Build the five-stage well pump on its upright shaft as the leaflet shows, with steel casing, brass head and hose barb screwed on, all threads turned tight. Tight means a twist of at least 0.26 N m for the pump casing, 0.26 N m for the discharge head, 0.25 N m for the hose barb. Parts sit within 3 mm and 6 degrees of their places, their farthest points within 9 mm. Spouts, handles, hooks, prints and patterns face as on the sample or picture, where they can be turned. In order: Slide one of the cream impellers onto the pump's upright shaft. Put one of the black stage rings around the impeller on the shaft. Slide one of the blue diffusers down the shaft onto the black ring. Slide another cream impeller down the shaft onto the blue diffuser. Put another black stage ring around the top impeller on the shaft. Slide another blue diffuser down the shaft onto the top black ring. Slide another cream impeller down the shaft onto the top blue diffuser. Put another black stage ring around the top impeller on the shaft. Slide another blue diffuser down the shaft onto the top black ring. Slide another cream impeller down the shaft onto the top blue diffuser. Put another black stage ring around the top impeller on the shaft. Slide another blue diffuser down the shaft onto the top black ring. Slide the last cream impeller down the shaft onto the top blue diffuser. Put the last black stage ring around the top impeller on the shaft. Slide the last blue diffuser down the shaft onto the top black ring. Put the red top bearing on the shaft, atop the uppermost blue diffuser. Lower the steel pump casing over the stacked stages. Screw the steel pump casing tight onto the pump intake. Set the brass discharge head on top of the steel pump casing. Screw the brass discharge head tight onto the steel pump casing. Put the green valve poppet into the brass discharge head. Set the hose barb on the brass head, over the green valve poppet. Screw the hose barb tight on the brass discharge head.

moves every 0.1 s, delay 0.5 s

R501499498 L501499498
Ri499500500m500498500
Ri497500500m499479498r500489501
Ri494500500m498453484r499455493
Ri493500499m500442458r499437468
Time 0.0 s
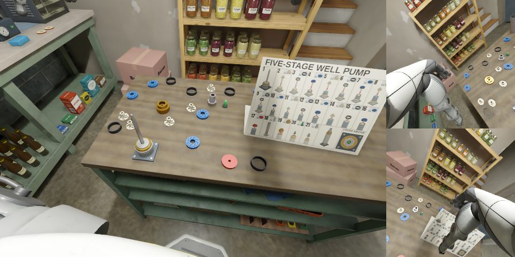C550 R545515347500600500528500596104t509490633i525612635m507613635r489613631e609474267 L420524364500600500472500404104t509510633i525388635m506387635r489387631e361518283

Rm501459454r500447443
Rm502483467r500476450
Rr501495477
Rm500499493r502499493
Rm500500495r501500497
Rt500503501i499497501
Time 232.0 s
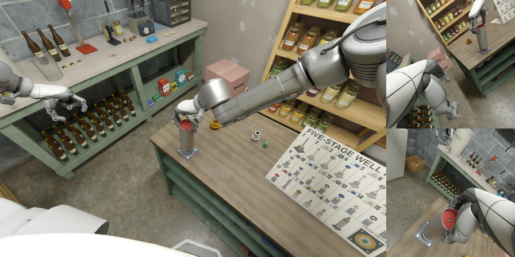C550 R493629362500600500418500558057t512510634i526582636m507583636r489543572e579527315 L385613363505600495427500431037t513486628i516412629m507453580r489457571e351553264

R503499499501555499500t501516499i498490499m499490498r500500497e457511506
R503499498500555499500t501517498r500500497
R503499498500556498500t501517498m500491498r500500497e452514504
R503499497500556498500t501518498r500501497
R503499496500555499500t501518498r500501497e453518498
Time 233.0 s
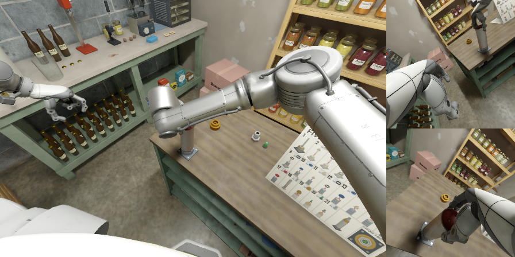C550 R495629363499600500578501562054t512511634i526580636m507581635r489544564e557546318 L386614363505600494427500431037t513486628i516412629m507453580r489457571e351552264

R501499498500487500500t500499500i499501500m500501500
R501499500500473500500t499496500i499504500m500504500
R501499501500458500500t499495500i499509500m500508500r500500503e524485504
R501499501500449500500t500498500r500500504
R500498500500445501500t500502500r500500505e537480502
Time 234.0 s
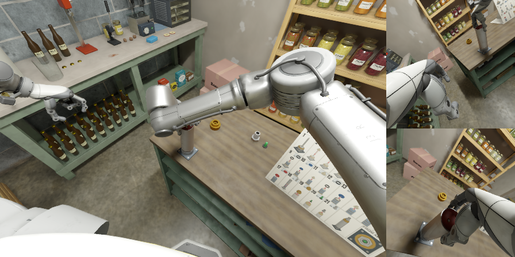C550 R496629363500600500570500572070t511505634i525591636m507590636r489543568e555547318 L386613363505600494427500431037t513486628i516412629m507453580r489457571e351553264

R499499498499445502500t500501500 Le500502501
R499498498499448502500t500502500i500499500m500497500
R500498498500458502500t501505500i500496500m500495500
R500497499500470502500t501505500m500495500
Rt500500501i500496500m500494500
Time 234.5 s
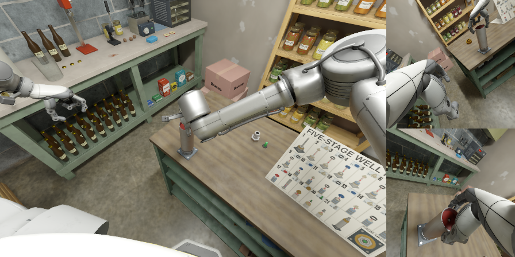C550 R494629363502600500475501597066t512510634i526592636m507591636r489543571e576539317 L385613363505600494427500431037t513486628i516412629m507453580r489457571e351553264

Rt500499500i500495500m500494500
R501498499500502500500i500495500m500494500
R501499499500506500500t500499500i500494500m500499500
R501499499500514500500t500499500i500494500m500500499e507514501
R502499498500525500500t500501500i500499500m500498499
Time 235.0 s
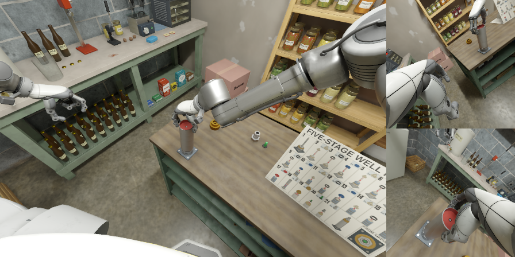C550 R493629362501600500415501553060t512511634i526588636m507586636r489543571e579528315 L385613363505600495427500431037t513486628i516412629m507453580r489457571e351553264

R503499499501539500500t501508500i499496499m500495499r500501499e507529502
R504500500501550500500t501514499i498494498m500492498r500500497
R503499500501555500500t501517498i498491498m499490497r500500497e476519506
R503499499500555499500t501516499m499490498r500500497
R503499499500555499500t500515499i499491499r500500497e458510507
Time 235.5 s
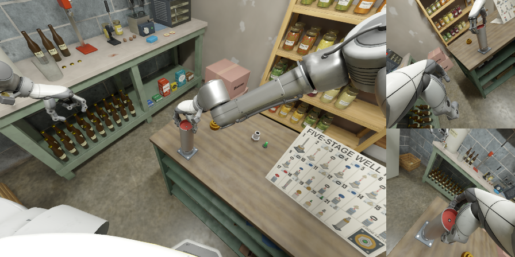C550 R493629362500600499424501565058t512509634i527582636m507583636r489543571e581530315 L385613363505600495427500431037t513486628i516412629m507453580r489457571e351553264

R504499498501555499500t500515499m500491498r500500497
R504499497501555499500t500516498i499492499r500501497e451514504
R503499496500555498500t500517498r500501497e450516500
R503499496500555498500t500517498r500501497e453518497
R503499496500551499500t500511499i499495499m500495499r500500499e457518496
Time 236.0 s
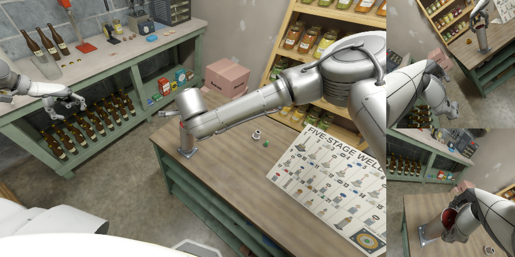C550 R495627363499600499508501600054t512512634i526582635m507582635r489543567e576540317 L385611363505600495427500431037t513486628i516412629m507453580r489457571e351553264

R502499496500539499500t500502500i500499500m500499500r500500501e466510495
R502499496500526499500t500499500i500501500m500501500e473501496
R502498496500513500500e483496498
R501498497i500501500m500501500
R501499499t500499500i500501500m500501500
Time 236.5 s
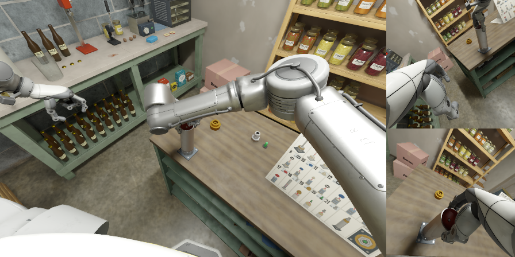C550 R496629362499600500589501545054t512511634i526581635m507581635r489544562e554550317 L386614363505600494427500431037t513486628i516412629m507453580r489457571e351553264

Rt499497500i500504500m500504500
Rt499496500i499508500m500508500r500499503
Rt500498500i499508500m500508500r500499505
R501499499500501500500t500501500r500499506
R501499499500496500500t500503500
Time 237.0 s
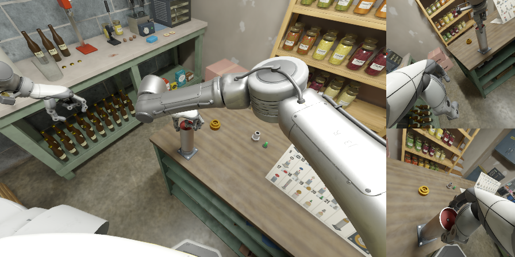C550 R496629361499600500599501513058t512509634i527583635m507583635r489544564e544550317 L386613363505600495427500431037t513486628i516412629m507453580r489457571e351553264

R501499499500485500500t501504500
R501498500501471500500r500500501
R500498500501457500500
R501499500500448500500e534480503
R501499499500445500500t500502500
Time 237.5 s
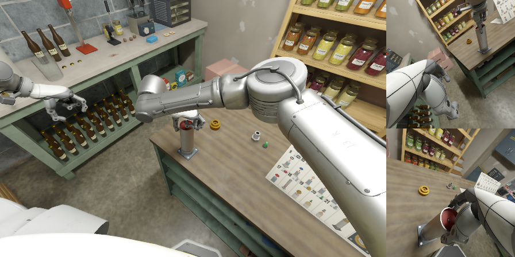C550 R496629362500600500599501513069t511507634i526591635m507591635r489543569e543550316 L386613363505600495427500431037t513486628i516412629m507453580r489457571e351553264

R500499499500445501500e540485500
R499498499500444501500
R499499499500444501500e541490496
R499500499499445501500
R499498498499445501500e532492494
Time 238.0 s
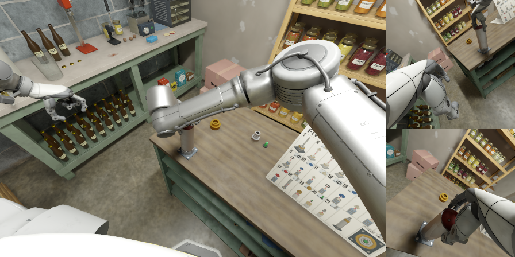C550 R496628363500600500567500574066t512509634i526591635m507592635r489543571e555543318 L386612363505600495427500431037t513486628i516412629m507453580r489457571e351552264

R499498498500444502500e522485494
R499498498500449502500t500503500i500497500m500497500
R500498498500460502500t501505500i500495500m500495500
R500497499500474501500t501505500m500495500
Rt500499500i500495500m500495500
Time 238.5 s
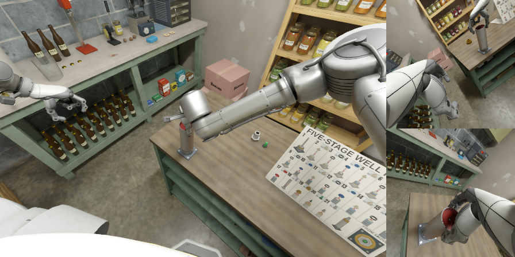C550 R494629363502600499471501596065t512510634i526591635m507592635r489543571e576537317 L385613363505600495427500431037t513486628i516412629m507453580r489457571e351553264

R500498500500499501500t500499500i500495500m500495500
R501498500499502501500i500495500m500495500
R501499499499507501500i500495500m500495500
R501499499500516500500t500504500i500499500m500498499
R502499499500528500500t501511500i499497500m499497499r500501498e513523501
